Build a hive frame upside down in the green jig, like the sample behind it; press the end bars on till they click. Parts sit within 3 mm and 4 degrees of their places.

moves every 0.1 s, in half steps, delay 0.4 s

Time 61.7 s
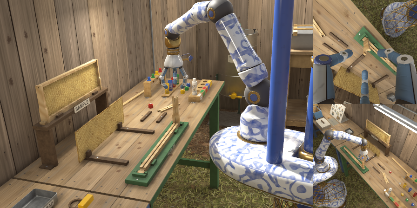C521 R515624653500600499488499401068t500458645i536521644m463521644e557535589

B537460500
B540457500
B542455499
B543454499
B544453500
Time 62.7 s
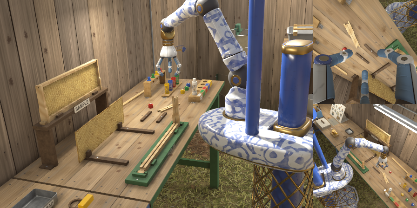C521 R510624708500600499488499401068t500458645i536521644m463521644e552535641

B535463500
B532467500
B527471499
B522476500
B517482500
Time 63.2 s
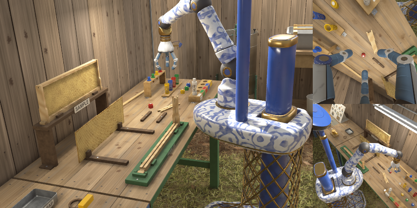C521 R507625743500600498488499401068t500458645i536521644m463521644e549535679

B512487500
B507493500
hold
hold
hold
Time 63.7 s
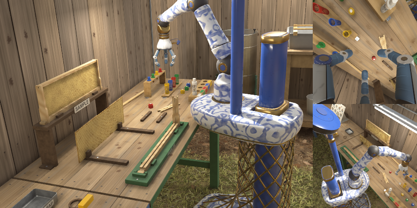C521 R506624759500600498488499401068t500458645i536521644m463521644e548535696

hold
hold
hold
R501502498499504502500t500501497i498499497m502499497
R499504496501510503500t500505493i493496491m507496491
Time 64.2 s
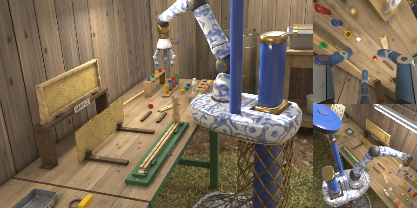C521 R506624760500600499488499401068t500458645i536521644m463521644e548535696

R498508493503516505500t500509490i491495489m509495489
R495512488504524508500t500505494i496498494m504498494
R497518484503530509500i497498496m503498496
R495520482503534509500
R495520482503536509500t500500499i499499498m501499498
R494520481503536509500t500502497
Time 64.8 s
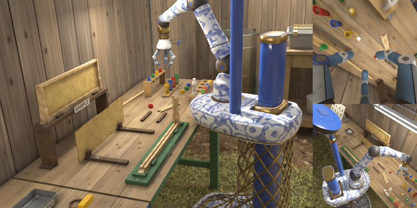C521 R505626759497600500479499402051t500465637i529517635m471517635e549534695

R494520481503536511500t500502499i499499499m502499499
R495520482503536511500t500504499i495497498m505498498
R498522480501538509500t500501500i501500500m500501500
R499522479501538509500i501501500
R497522478501536509500t500500499m497501501
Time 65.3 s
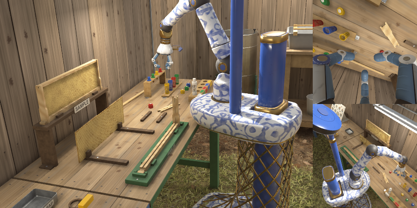C521 R504631755490599505452500412048t500466635i527516633m473515633e551532691

R498522480499536508500
R498524480498536508500
R497524478498536508500
R499524479496538507500
R500524479496538507500
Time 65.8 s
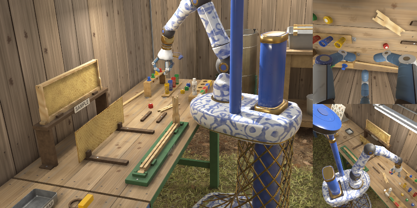C521 R503637749484598512422495437046t500468633i527516632m473516632e552530686

R499526479494536504500
R499526477495536503500
R501528477493536502500
R502528475491536501500
R501526477491536501500e475508488
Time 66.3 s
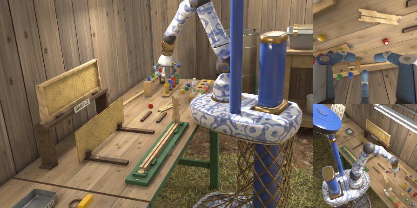C521 R502644744482597515407488465047t500469633i527516632m473515632e550530684

R500526475491536501500
R500526475492538499500
R502526475490536497500
R502528473490536497500
R502528473490536497500
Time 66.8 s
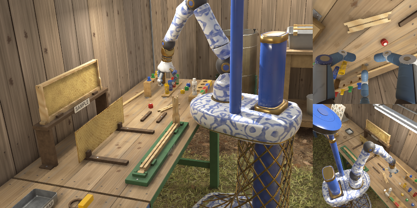C521 R503652737486598514401486503047t500469633i527516632m473515632e543532681

R500526473490536497500
R502526473489536496500
R502526473489536496500
R502526473491534495500
R500528475491530495500
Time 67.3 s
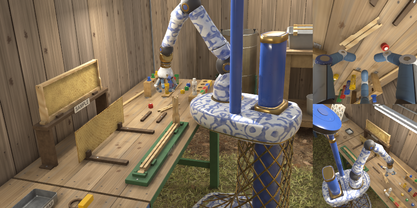C521 R503659729493599509408490538047t500469633i527516632m473515632e536536679

R500532479491526495500
R500532487494518498500
R501530492496510499500
R501524496498506499500
R500516500
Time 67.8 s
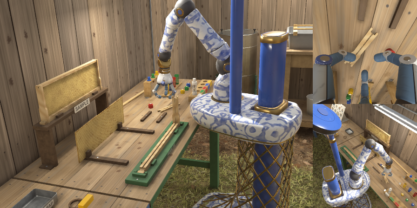C521 R504666723499600502423497564047t500469633i527516632m473515632e530539678

R500508500
hold
hold
hold
hold
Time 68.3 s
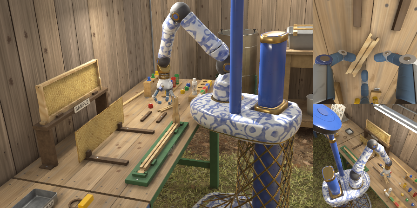C521 R504673721500600499430501571047t500469633i527516632m473515632e525544680

R500504500
R500510500500498500500
R498516499
R496520499e486514504
R498522499e486514504
R498522499e489512507
R500520500e491510510
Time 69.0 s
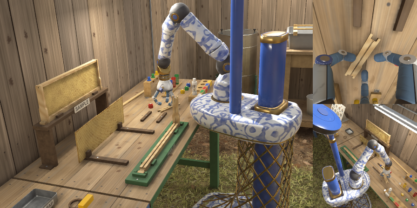C521 R504676720500600499429501571047t500469633i527516632m473515632e524545681

R500516500e493508510
R500512500e496506507
R500508500e499504504
Re499502502
hold
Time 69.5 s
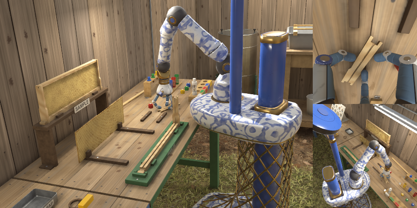C521 R503681720500600499429501571047t500469633i527516632m473515632e522548682

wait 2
Rt500504500i496498500m504498500
R500500500
hold
Rt500505500i496498500m504498500
Rt500501500i496497500m500500501
